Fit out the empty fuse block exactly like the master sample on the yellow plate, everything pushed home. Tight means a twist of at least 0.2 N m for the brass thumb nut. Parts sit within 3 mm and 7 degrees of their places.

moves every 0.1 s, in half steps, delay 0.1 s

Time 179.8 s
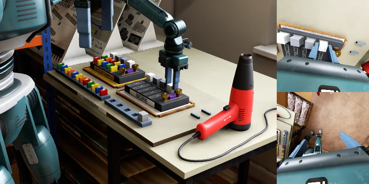C523 R481562461501600500474500403110e408507444 L534658636500600500557500418030e476573674

L471422503501498502488
L441434508
L416460509
L401482510
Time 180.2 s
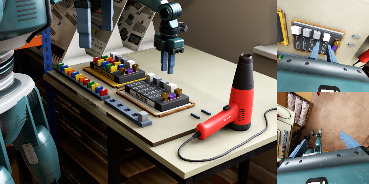C523 R481562461501600500474500403110e408507444 L527644637500600500558500419020e470567679

L395498511498500501500
L391502512
L395500511
L395500511e430464514
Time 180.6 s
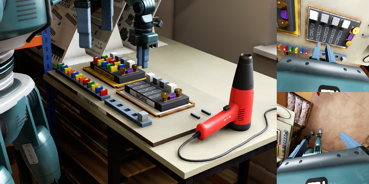C523 R481562461501600500474500403110e408507444 L501642640500600500558500418018e450556688

L395504511
L397508510
L405526509
L419550508
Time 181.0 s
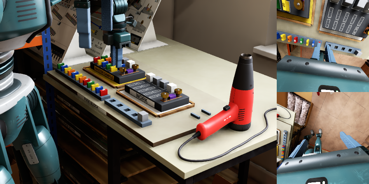C523 R481562461501600500474500403110e408507444 L481643642500600500558500418018e438549689

L445564506
L469566503
L488552502
L496534501
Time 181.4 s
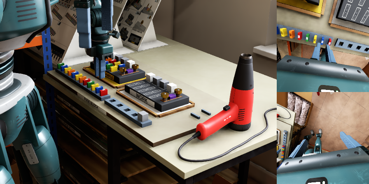C523 R481562461501600500474500403110e408507444 L468657643500600500558500418018e442550689

L498518501
hold
L500502500
hold
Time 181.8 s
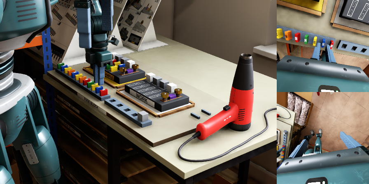C523 R481562461501600500474500403110e408507444 L467660643500600500558500418018e443552689

hold
hold
L500508500
L500520500
L502528499
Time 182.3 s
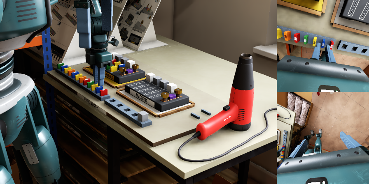C523 R481562461501600500474500403110e408507444 L467663643500600500558500418018e445553688

L501528497
L499524498
L500514500
L500506500
